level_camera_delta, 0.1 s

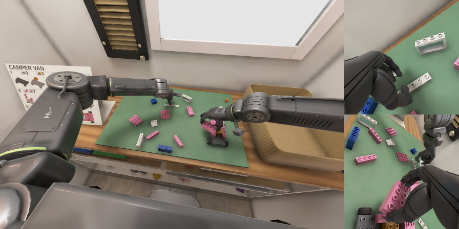R 167 429 278, 1 100 1, -79 1 62, 57, tips 13 4 105, 19 73 105, 4 73 105, -8 34 48, -18 34 44. L -4 491 490, 14 99 -2, -11 -1 -99, 10, tips 14 -23 91, 15 -56 92, 5 -37 62, -8 -34 56, -18 -33 50. Base. Head 8 51. Camera 539, 0 78 62, 100 0 0

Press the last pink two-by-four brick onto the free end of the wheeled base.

R531507469500462501485t504548486i498473495m500475493r500500501l500500500 L500500500500500500501t500500500i500500500m500500500r499500500l500500500 B500500500 E499500
